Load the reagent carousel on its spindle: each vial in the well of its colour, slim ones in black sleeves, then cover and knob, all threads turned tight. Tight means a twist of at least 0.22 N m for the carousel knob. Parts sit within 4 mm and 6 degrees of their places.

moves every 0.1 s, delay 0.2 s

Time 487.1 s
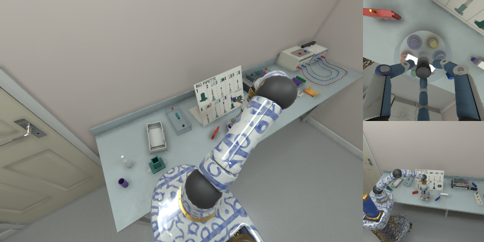C552 R595669388500600501576499565044t500470646i526515646m474515647e567565323

R500500500499446500500
R500500500499446500500
R500500500499445500500e514508491
R500500500500446500500
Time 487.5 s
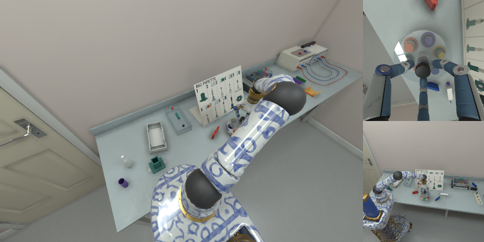C552 R595669388500600500507500600044t500470646i526515646m474515647e571568320

R500500500500446500500
R500501500499446500500
R500500500499446500500
R500500500499445500500e512510492
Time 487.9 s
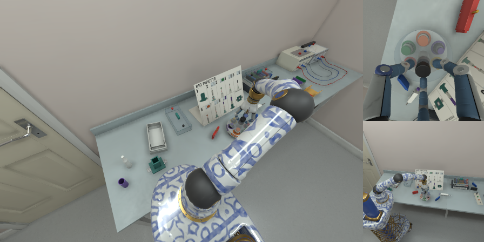C552 R595669388500600500435500576044t500470646i526515646m474515647e576571317

R500500499500445500500
R500500500500447500500
R500500500499456500500
R500500500499467500500t500502500i498499500m503498500
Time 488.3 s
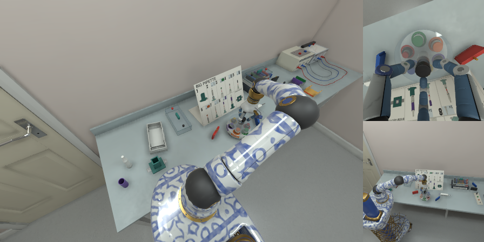C552 R595669388500600500400500508044t500470646i526515646m474515647e581575314

R500500500500479500500t500504500i494496500m505497500
R499500499500488500500t500504500i492495500e504503497
R499500500500496500500t500504500i496498500m505497499
R500500500500501500500t500504500i496498500m504498500
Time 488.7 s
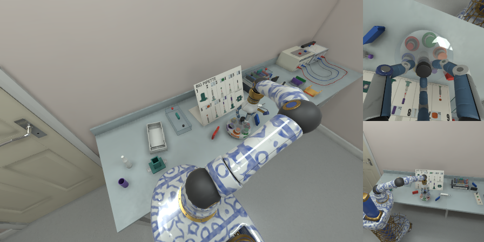C552 R595669388500600500406500466037t500473646i523513646m478513647e583577313

R500500500500503500500t500504500i501500500
R500500500500504500500t500503499i495497498m505497498
R500500500500512500500t500512494i483490491m516491491
R500500500501522500500t500518491i476486486m523486486
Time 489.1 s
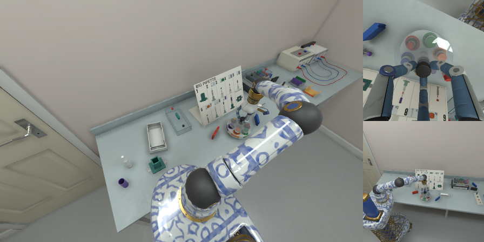C552 R595669388500600500406500466031t500476647i521512647m481511647e583577313

R500499500501536500500
R500499500500548500500t500517492i477487487
R500499500500555500500t500519491i475487485m523486485e490492506
R500499500501555500500t500521489i472485482m526485482
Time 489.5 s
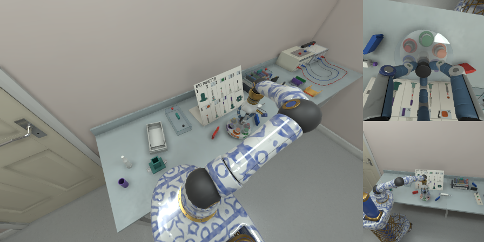C552 R595669388500600500400500504027t500477646i519510646m482510646e580574315

R499498500501556500500t500524487i470483479m529483479
R499498500500556500500t500525487i469482478m531483478
R499498500500555500500e489492507
R499498500501556500500
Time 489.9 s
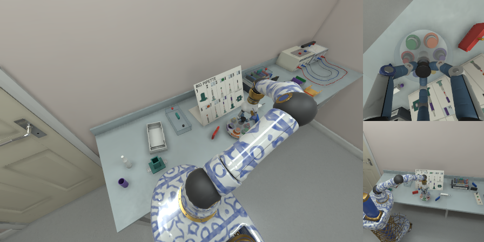C552 R595669388500600500433500575027t500478646i518511646m482510646e575570317

R499498500501556500500
R498498500501556500500
R498498500501556500500e488493507
R498498500501555500500
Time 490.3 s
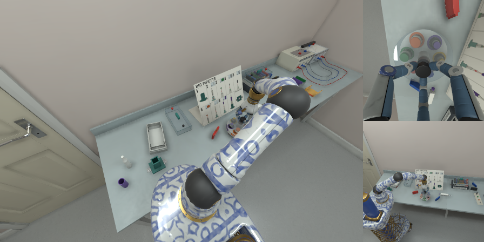C552 R596669388500600500507500600027t500478645i518511646m482510646e570567321

R498498501500555500500
R498497501500556500500
R497497501501556500500e488495507
R497497501501556500500
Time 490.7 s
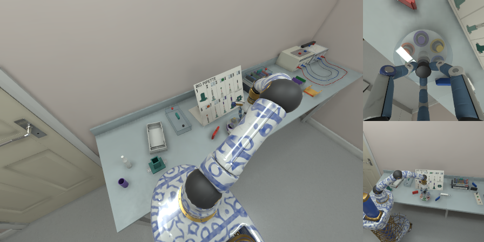C552 R596669387500600500576500565027t500478645i518511646m482510646e565565324

R498497502501556500500m532482477
R498497502501556500500
R497497502501555500500
R498497502501555500500
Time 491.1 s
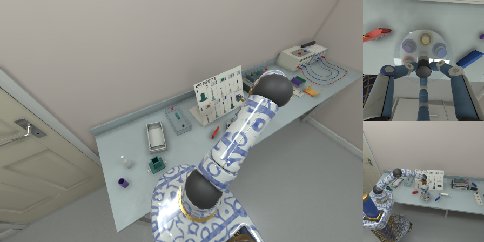C552 R596669387500600500599500490026t500479645i518512646m482511646e560564328

R498497502501556500500t500522488m531482478e488498507
R498497502501556500500i471481479m530482478
R498497502501555500500
R497497502501555500500
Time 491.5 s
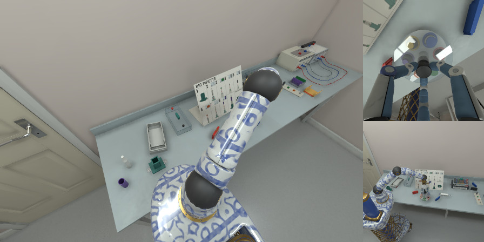C552 R596670387500600500562500421027t500479645i518512646m482511646e555564331

R497497502500555500500
R498497502500554500500e489501508
R498497502501544500500
R498497502501530500500i469483478
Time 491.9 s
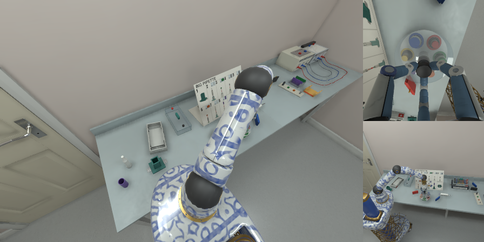C552 R596670387500600500487500401027t500479645i519511646m483511646e550564335

R498497502500515500500
R498497502500505500500
hold
Ri467482477
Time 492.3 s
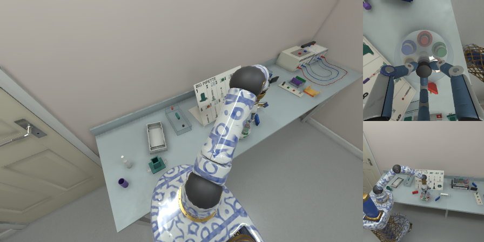C552 R596670387500600500452500412027t500479645i520511646m484511646e548565336

Rt500517492i474486485m523486485
R498497502500498500500t500506498i490495496m508495496
R498497502500496500500t500499500i501500500m499500500
R498498502501495500500t500499500i501500500m499500500
R499499501501494500500t500498500i500500499m498501500
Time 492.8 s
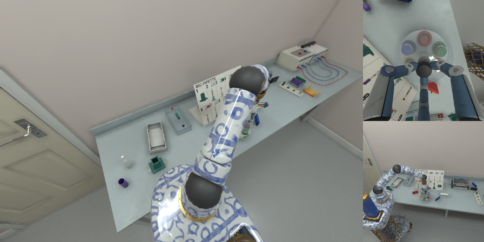C552 R596670388500600500452500412028t500478646i521512647m483512646e548564336

R500500500500488500500t500497500i499500499m498501500
R500500500499478500500t500495500i502501499m494503500
R500500500499464500500m494503500
R500500500500453500500t500496500i503500499m494502500
